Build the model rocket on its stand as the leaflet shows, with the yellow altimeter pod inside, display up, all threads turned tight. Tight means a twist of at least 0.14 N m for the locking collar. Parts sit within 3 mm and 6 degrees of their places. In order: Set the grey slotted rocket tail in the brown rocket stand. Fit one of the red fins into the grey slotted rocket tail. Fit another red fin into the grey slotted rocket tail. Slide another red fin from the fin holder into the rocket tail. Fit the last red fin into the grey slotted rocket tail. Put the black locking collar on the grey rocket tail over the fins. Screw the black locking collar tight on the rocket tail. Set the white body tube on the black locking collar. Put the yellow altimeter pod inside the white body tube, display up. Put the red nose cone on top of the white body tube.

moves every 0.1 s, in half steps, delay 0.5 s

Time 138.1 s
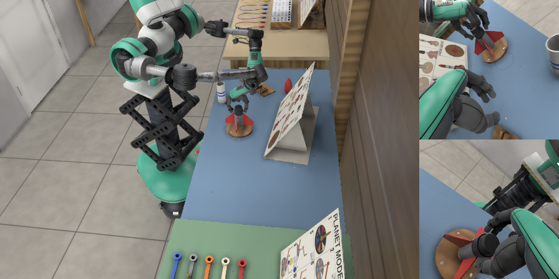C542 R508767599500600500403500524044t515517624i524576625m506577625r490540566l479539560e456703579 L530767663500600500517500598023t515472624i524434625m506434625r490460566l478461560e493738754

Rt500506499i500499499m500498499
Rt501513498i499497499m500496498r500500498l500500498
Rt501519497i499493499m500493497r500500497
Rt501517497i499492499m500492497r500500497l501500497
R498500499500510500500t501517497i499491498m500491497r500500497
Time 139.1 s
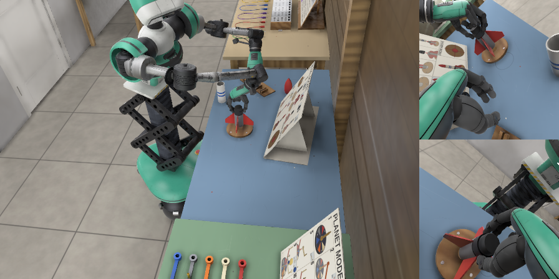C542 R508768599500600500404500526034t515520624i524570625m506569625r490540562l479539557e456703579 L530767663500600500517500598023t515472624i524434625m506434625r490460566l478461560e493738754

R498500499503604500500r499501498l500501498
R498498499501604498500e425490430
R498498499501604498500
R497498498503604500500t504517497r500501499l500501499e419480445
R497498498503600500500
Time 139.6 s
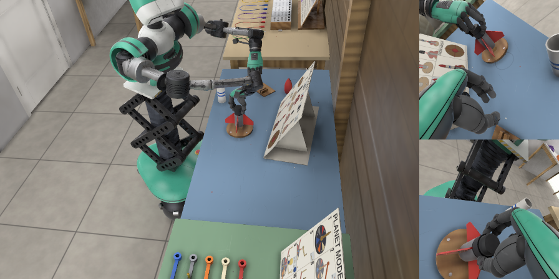C542 R509768600501600500447501585034t514520624i524569625m506569625r491541558l479540553e446704565 L530767663500600500517500598023t515472624i524434625m506434625r490460566l478461560e493738754

R496498499501592498500e444458472
R497500500501584498500e463436486
R496500502501572498500
R496500502501562498500
R496500502500556500500
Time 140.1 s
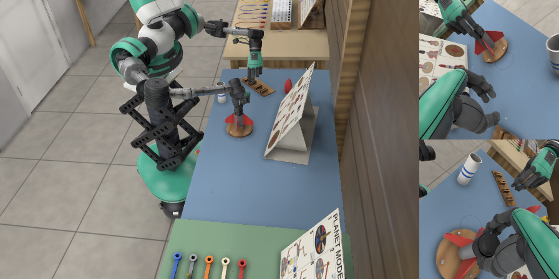C542 R509768599500600499539501592034t515520624i524570625m506569625r490542556l478541551e426699550 L530767663500600500517500598023t515472624i524434625m506434625r490460566l478461560e493738754

R495500504500554500500e503462510
R495500504500558500500e495506496 Le498502499
R496500502500562500500e491540485
R497500500500568500500e505552491
R497500500500580500500
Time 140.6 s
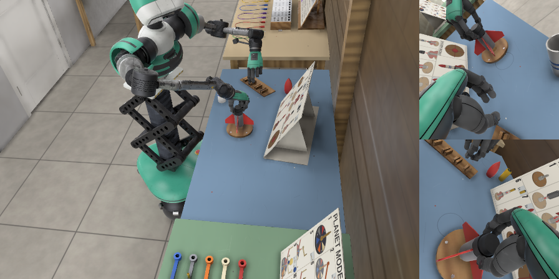C542 R509768599500600500587500549034t515520624i524570625m506569625r490542556l478541551e422683550 L530767663500600500517500598023t515472624i524434625m506434625r490460566l478461560e493738754

R498500503500594500500
R499500504500602500500e567508537
R500500503500602500500
R499500502500602500500e578512556
R499500504500604500500e574512558
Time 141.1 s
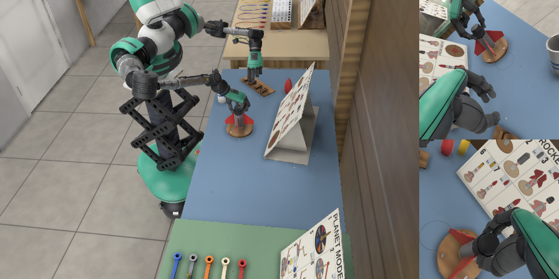C542 R508768599500600500599500490034t516521624i524571625m506570625r490542556l478541551e423690549 L530768663500600500517500598023t515472624i524434625m506434625r490460566l478461560e493739753

R499500504499604502500e569514561
R500500503499602502500
R500500503499602502500e550528556
R500500503502600501500
R500500503502586501500e533508546
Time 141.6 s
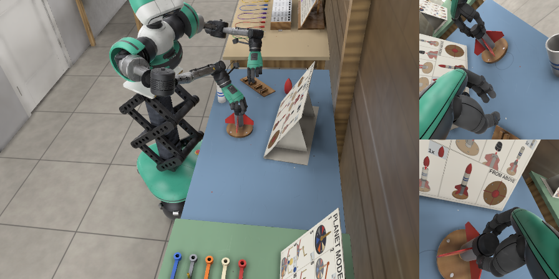C542 R508768599501600501549500413034t516521624i524570625m506569625r490542556l478541551e440693561 L530768663500600500517500598023t515472624i524434625m506434625r490460566l478461560e493739753

R500500503499568502500e527482541
R500500503499542502500
hold
Re502492504
hold
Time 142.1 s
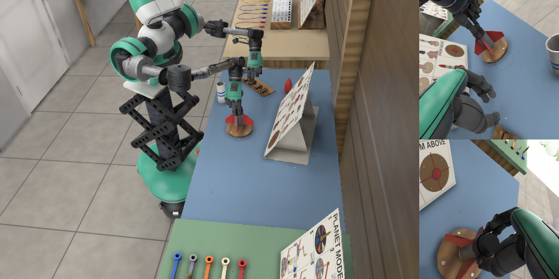C542 R508768599501600501462501408034t516521624i524570625m506569625r490542556l478541551e453699574 L530767663500600500517500598023t515472624i524434625m506434625r490460566l478461560e493738753

hold
Rt501513497i499492498m500493498r500501500
Rt500505499i500497499m500497499
Rt500499500i500501500m500501500r500499500
Rt500499500i500501500m500501500r500499500
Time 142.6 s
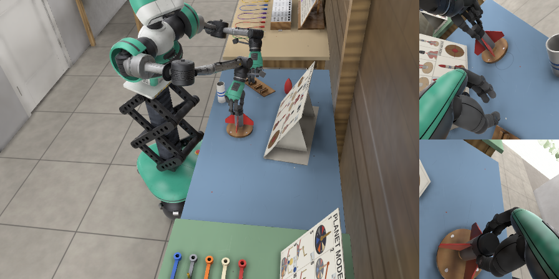C542 R508768599500600500445500416034t516521624i524570625m506569625r490542556l478541551e455696578 L530767663500600500517500598023t515472624i524434625m506434625r490460566l478461560e493739753

Rt500498500i500502500m500501500
Rt500498500i500502500m500502500
Rt500495500i500505500m500506500r500500501l500500501
Rt500494500i500507500m500509500r500500503l500500503
Rt500496500m500507500r500499503l500499503
Ri499503500m500503500r500499506l501498505
R498498499500498500500l500499503
R500498500500478500500r500500504l500500503
R500498500498452499500l500500502
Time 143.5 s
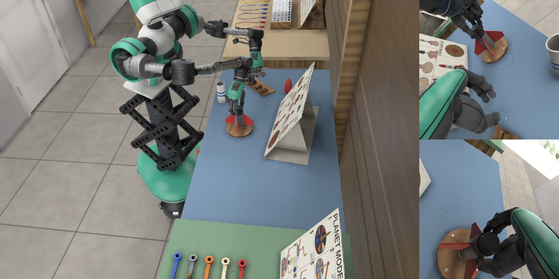C542 R508768599500600500445500416045t516516624i524576625m506576625r490542557l478541552e455696578 L530767663500600500517500598023t515472624i524434625m506434625r490460566l478461560e493739753

R500498500498426499500t499500500r500500502
R500498500500408500500r500500502e470464464
R498500499500400500500l501500501
R498498499500398500500
R497500500500398500500l500499501e445474447
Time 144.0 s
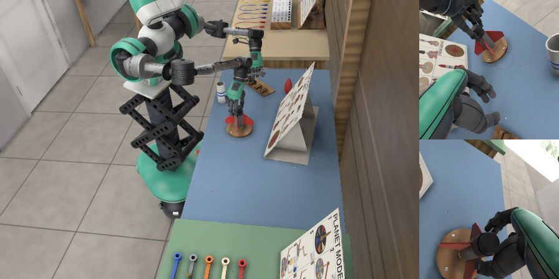C542 R508768600500600500456500410053t516513624i523580625m506581625r490541564l478540557e454695576 L530767663500600500517500598023t515472624i524434625m506434625r490460566l478461560e493739753

R500498500498400499500
R500498500498400499500e432480447
R498498499500398500500
R498498499500398500500e429492455
R500500497501402498500e442486470
